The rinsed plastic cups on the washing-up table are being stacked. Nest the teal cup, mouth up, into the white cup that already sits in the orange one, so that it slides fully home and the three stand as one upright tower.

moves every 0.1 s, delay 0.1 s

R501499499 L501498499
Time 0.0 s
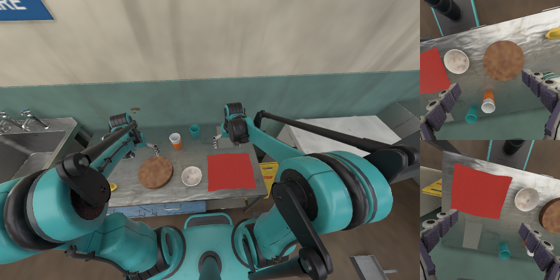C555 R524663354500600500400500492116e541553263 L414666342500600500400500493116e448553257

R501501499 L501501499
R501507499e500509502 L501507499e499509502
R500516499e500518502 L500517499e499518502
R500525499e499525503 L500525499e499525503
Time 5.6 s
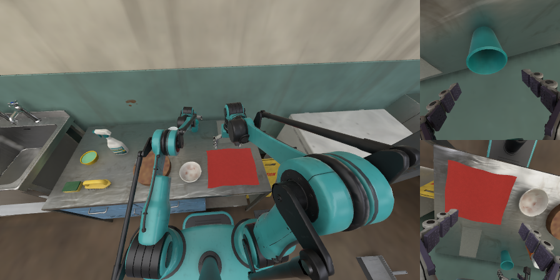C555 R524663354500600500400500492116e541553262 L465712454501582558400500501116e459612324

L500524501
L500523500
L500520499
L500515499
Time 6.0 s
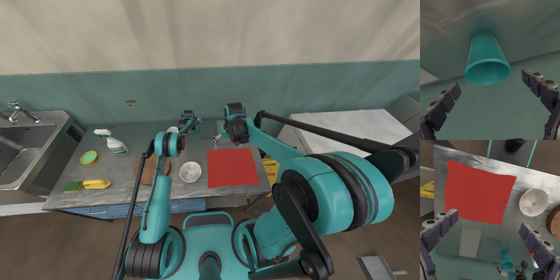C555 R524663354500600500400500492116e541553262 L465720454501582558400500501116e459618325

L500511499
L500506499
hold
L500500499
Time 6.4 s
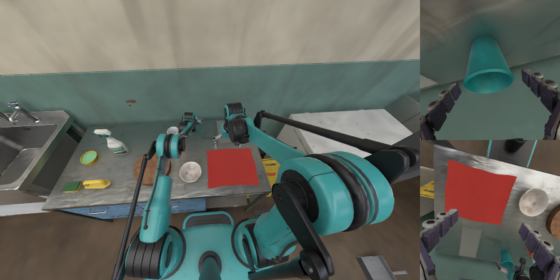C555 R524663354500600500400500492116e541553262 L465724454501582558400500501116e459622326

L500499499500500500460
hold
hold
hold
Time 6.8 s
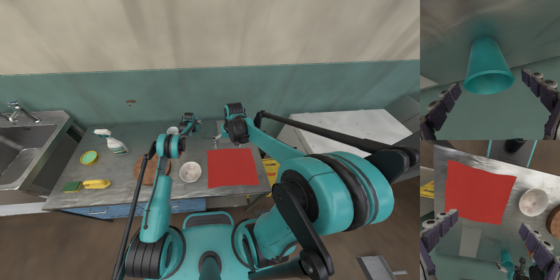C555 R524663354500600500400500492116e541553262 L465724454501582558400500501111e459622327

hold
hold
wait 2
L500489499
L499479499
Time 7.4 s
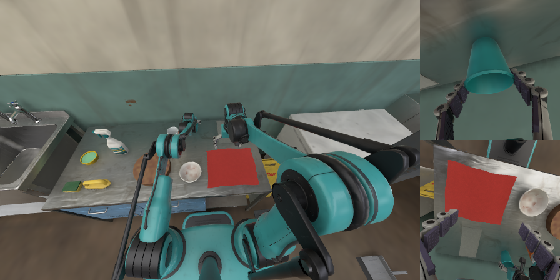C555 R524663354500600500400500492116e541553262 L465724454501582558400500501081e459622327

L498466498
L496456495
L493448492
L489443489
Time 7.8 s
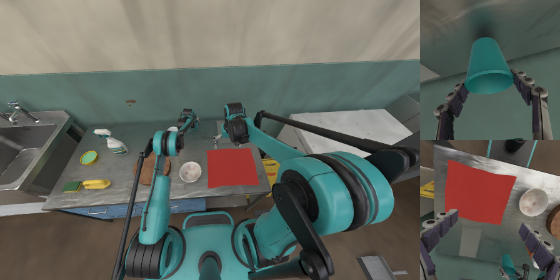C555 R524663354500600500400500492116e541553262 L464713454501582557400500501081e459615325

L484442485
L478444480
L472449474
L466456470
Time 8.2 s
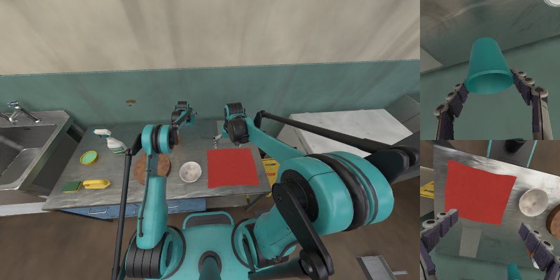C555 R524663354500600500400500492116e541553262 L459695449501582557400500501081e457599319

L461465465
L457474462
L455483460
L455491460
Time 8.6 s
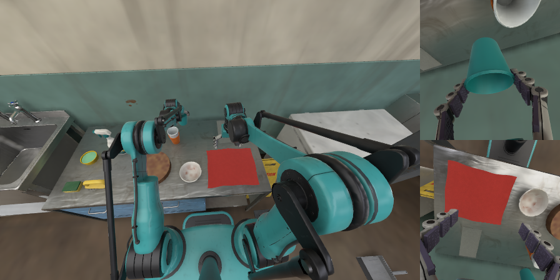C555 R524663354500600500400500492116e541553262 L446684437501582558400500501081e451585309

L459498463
L464502468
L473504475
L480504482
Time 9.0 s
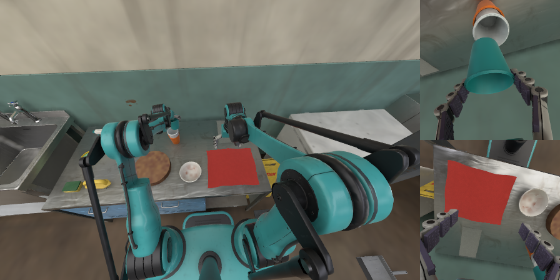C555 R524663354500600500400500492116e541553262 L432683426501582558400500501081e446578303

L488502489
L495500494
hold
L500498498
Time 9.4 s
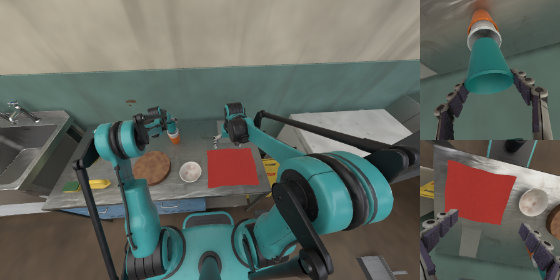C555 R524663354500600500400500492116e541553262 L428684422501582558400500501081e443576301

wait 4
L501498499
hold
hold
L501505499
L501513499500500501500
L501522499
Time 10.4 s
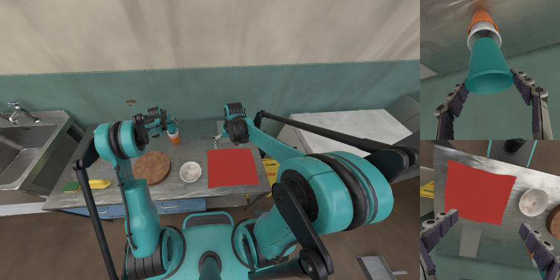C555 R524663354500600500400500492116e541553262 L428685422501582557400500501081e443577301

L501527499
L501528499
L500527499
L500523499
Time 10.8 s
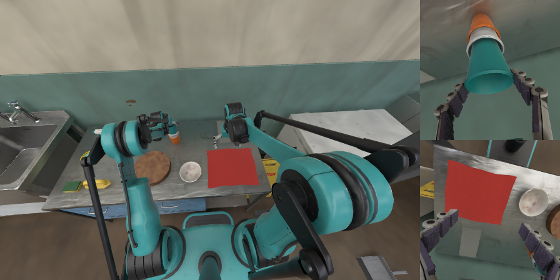C555 R524663354500600500400500492116e541553262 L428694422500582558400499501081e443581305

L500519499
L500514498
L501510499
L501505499
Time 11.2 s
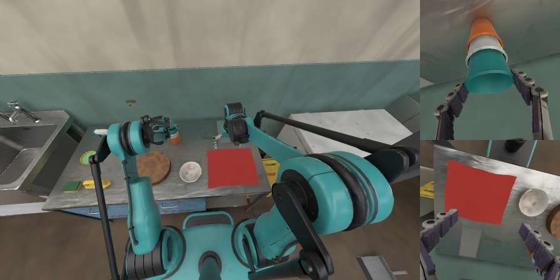C555 R524663354500600500400500492116e541553262 L428701422500582558400499501081e442585309

hold
hold
hold
L500501499500500500535
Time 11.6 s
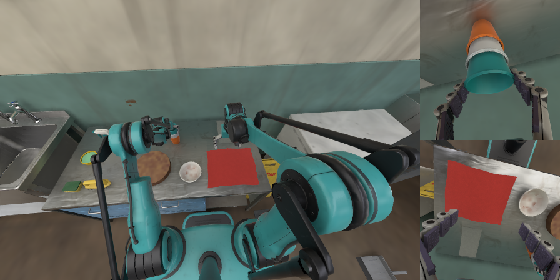C555 R524663354500600500400500492116e541553263 L428702422500582558400500501081e442586310

hold
hold
hold
hold
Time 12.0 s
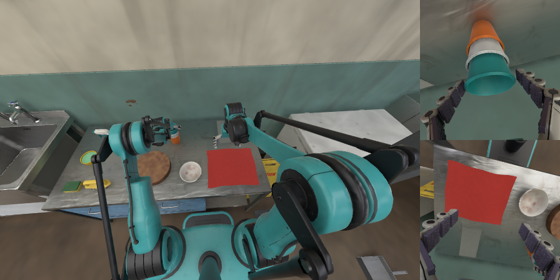C555 R524663354500600500400500492116e541553262 L428703422500582558400500501111e442587310

hold
L500496499
L500488499
L501478498
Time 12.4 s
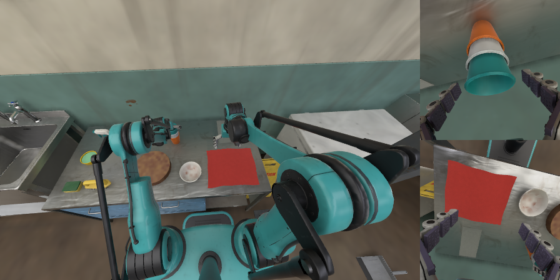C555 R524663354500600500400500492116e541553262 L428703422500582558400500501116e442586310

L501467496
L502459492
L502453487
L503450481
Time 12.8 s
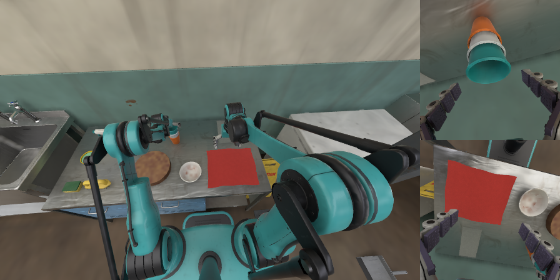C555 R524663354500600500400500492116e541553262 L428694421500582557400500501116e443581305

L504453475
L504458471
L504467471
L504476474
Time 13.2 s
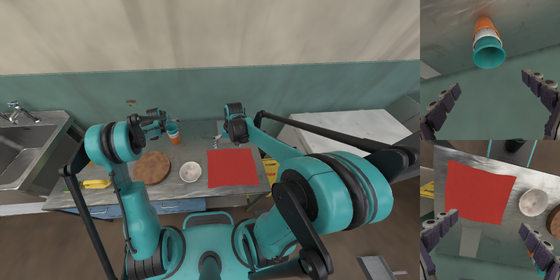C555 R524663354500600500400500492116e541553262 L430679414500582557400500501116e445570294

L503485483
hold
hold
L500498498
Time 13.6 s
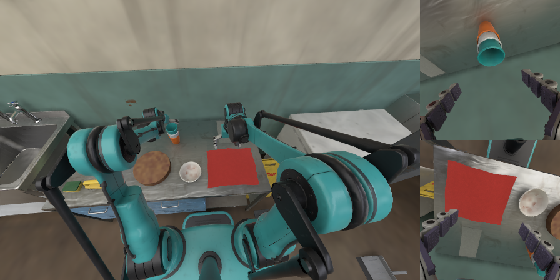C555 R524663354500600500400500492116e541553263 L430673408500582558400500501116e446565287

hold
hold
hold
hold
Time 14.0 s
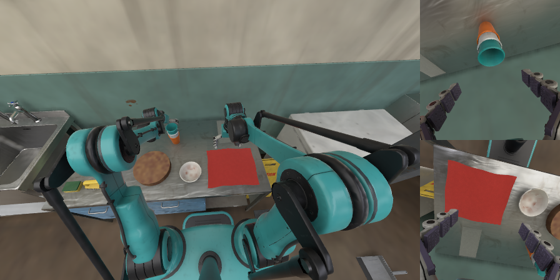C555 R524663354500600500400500492116e541553263 L430673407500582558400500501116e446565286

hold
hold
hold
hold
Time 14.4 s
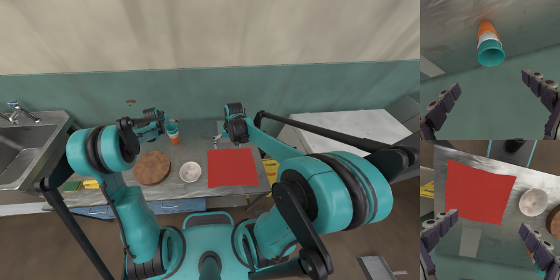C555 R524663354500600500400500492116e541553263 L430673407500582558400500501116e446565286

hold
hold
hold
hold
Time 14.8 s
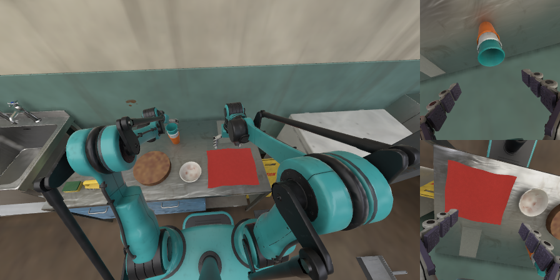C555 R524663354500600500400500492116e541553263 L430673407500582558400500501116e446565286

done
